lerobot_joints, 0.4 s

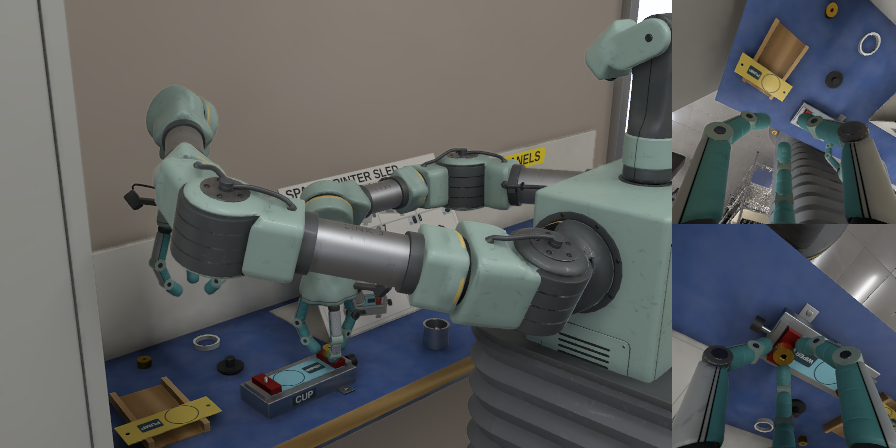R joints 87 -11 -90 74 -129 111 140, 453 156 57, 0 -2 -100, 3 100 -2, 32, tips 0 -24 146, 20 12 146, -21 12 147. L joints 111 54 -95 87 -124 128 -47, 513 372 220, 0 0 -100, 82 -57 0, 37, tips 0 26 146, 23 -13 146, -23 -13 147. Torso joints 349. Base. Camera -401 982 672, 67 -67 -32, -70 -71 -1
{"right_j1.pos": 87.5, "right_j2.pos": -11.3, "right_j3.pos": -89.8, "right_j4.pos": 73.6, "right_j5.pos": -129.1, "right_j6.pos": 110.9, "right_j7.pos": 140.5, "right_grip.pos": 22, "right_thumb_x.pos": 0.0, "right_thumb_y.pos": -24.0, "right_thumb_z.pos": 146.4, "right_index_x.pos": 20.5, "right_index_y.pos": 11.9, "right_index_z.pos": 146.3, "right_middle_x.pos": -20.8, "right_middle_y.pos": 11.6, "right_middle_z.pos": 146.6, "left_j1.pos": 110.9, "left_j2.pos": 53.8, "left_j3.pos": -95.4, "left_j4.pos": 86.7, "left_j5.pos": -124.2, "left_j6.pos": 127.6, "left_j7.pos": -46.8, "left_grip.pos": 26, "left_thumb_x.pos": 0.0, "left_thumb_y.pos": 26.5, "left_thumb_z.pos": 146.5, "left_index_x.pos": 22.6, "left_index_y.pos": -13.2, "left_index_z.pos": 146.5, "left_middle_x.pos": -23.4, "left_middle_y.pos": -13.1, "left_middle_z.pos": 146.8, "t1.pos": 348.7, "forward.pos": 0.0, "left.pos": 0.0, "turn_left.pos": 0.0}

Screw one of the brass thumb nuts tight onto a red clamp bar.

{"right_j1.pos": 92.2, "right_j2.pos": -10.6, "right_j3.pos": -95.8, "right_j4.pos": 74.6, "right_j5.pos": -118.1, "right_j6.pos": 102.0, "right_j7.pos": 81.9, "right_grip.pos": 24, "right_thumb_x.pos": 0.0, "right_thumb_y.pos": -24.0, "right_thumb_z.pos": 146.5, "right_index_x.pos": 20.9, "right_index_y.pos": 12.2, "right_index_z.pos": 146.4, "right_middle_x.pos": -21.2, "right_middle_y.pos": 11.9, "right_middle_z.pos": 146.8, "left_j1.pos": 110.8, "left_j2.pos": 53.8, "left_j3.pos": -95.4, "left_j4.pos": 86.7, "left_j5.pos": -124.2, "left_j6.pos": 127.6, "left_j7.pos": -46.8, "left_grip.pos": 26, "left_thumb_x.pos": 0.0, "left_thumb_y.pos": 26.6, "left_thumb_z.pos": 146.4, "left_index_x.pos": 22.9, "left_index_y.pos": -13.4, "left_index_z.pos": 146.6, "left_middle_x.pos": -23.4, "left_middle_y.pos": -13.0, "left_middle_z.pos": 146.9, "t1.pos": 348.7, "forward.pos": 0.1, "left.pos": -0.1, "turn_left.pos": 0.0}
